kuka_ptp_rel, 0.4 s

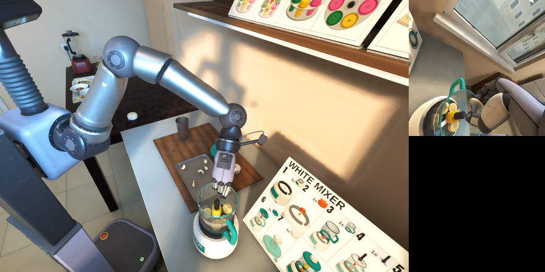R joints 161 23 -69 95 151 67 -67, 134 -576 267, 0 1 -100, -99 -17 0, 3, tips 14 27 90, 15 48 91, 6 37 54, -8 35 48. Torso joints 755. Base. Camera -191 -677 726, 70 35 -62, 44 -90 -1

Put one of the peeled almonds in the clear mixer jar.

PTP_REL {A1 -3.17, A2 4.93, A3 2.59, A4 1.75, A5 -1.73, A6 -5.89, A7 5.21}
GRIP(0.0)
